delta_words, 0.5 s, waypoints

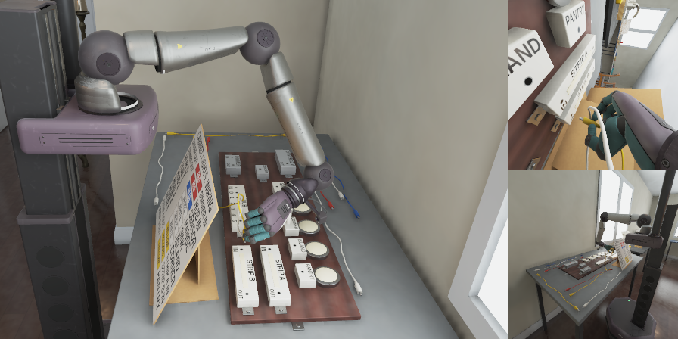R 8 628 880, -84 52 12, -13 1 -99, 1, tips 18 34 107, 19 56 108, 7 44 65, -10 42 58, -22 41 53. Base. Camera 1510, 3 46 89, 100 -6 0

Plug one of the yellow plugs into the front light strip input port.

R left 6 down 11 near 3 tipnear 1 cw 1 tipleft 1 close 1t500504498i501497498m500500500r500500500l500500500
